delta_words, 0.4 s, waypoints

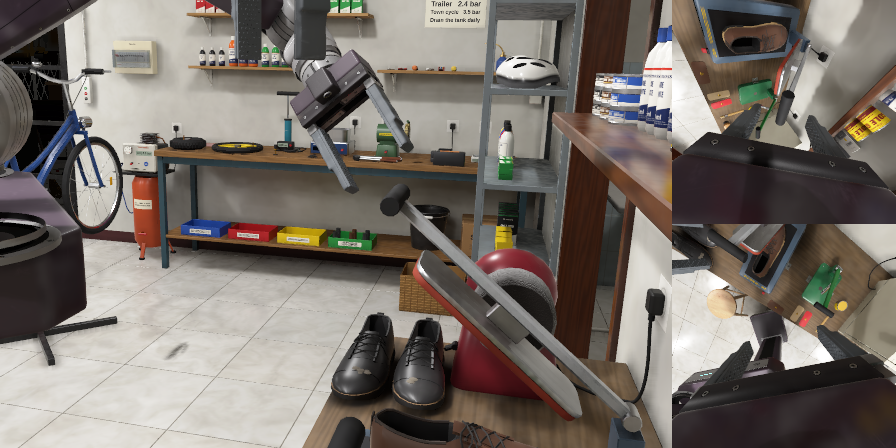R -52 -17 587, 0 100 0, 52 0 -86, 110. L 52 116 813, 43 66 -61, 74 -64 -18, 77. Camera 584, 0 23 97, 100 -2 0

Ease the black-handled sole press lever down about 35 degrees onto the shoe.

R right 0 tipaway 0 L right 29 down 46 near 51 tipaway 0
